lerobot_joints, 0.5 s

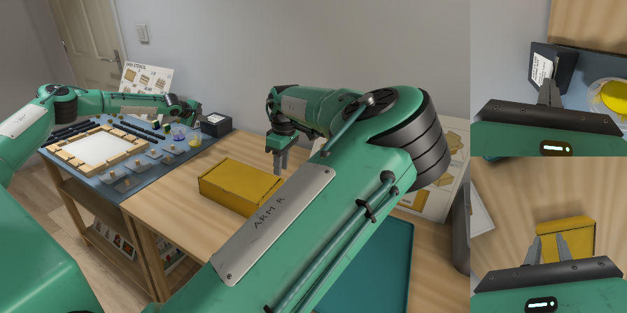R joints 117 19 -123 75 -59 77 -43, 688 -118 137, 0 -1 -100, -100 2 0, 29. L joints 101 39 -119 62 78 -24 -54, 909 380 93, 81 -6 -58, -58 4 -81, 0. Torso joints 476. Base. Camera 118 -372 562, 68 50 -53, 58 -81 -2
{"right_j1.pos": 117.5, "right_j2.pos": 18.7, "right_j3.pos": -122.5, "right_j4.pos": 75.4, "right_j5.pos": -58.9, "right_j6.pos": 76.9, "right_j7.pos": -43.3, "right_grip.pos": 26, "left_j1.pos": 100.9, "left_j2.pos": 38.8, "left_j3.pos": -119.1, "left_j4.pos": 61.8, "left_j5.pos": 78.5, "left_j6.pos": -23.8, "left_j7.pos": -53.5, "left_grip.pos": 0, "t1.pos": 476.1, "forward.pos": 0.0, "left.pos": 0.0, "turn_left.pos": 0.0}

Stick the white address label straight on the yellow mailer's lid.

{"right_j1.pos": 117.4, "right_j2.pos": 18.7, "right_j3.pos": -122.5, "right_j4.pos": 75.5, "right_j5.pos": -59.0, "right_j6.pos": 76.8, "right_j7.pos": -43.2, "right_grip.pos": 26, "left_j1.pos": 107.3, "left_j2.pos": 41.2, "left_j3.pos": -118.8, "left_j4.pos": 66.2, "left_j5.pos": 81.6, "left_j6.pos": -29.3, "left_j7.pos": -55.8, "left_grip.pos": 0, "t1.pos": 477.3, "forward.pos": 0.0, "left.pos": -0.1, "turn_left.pos": 0.0}
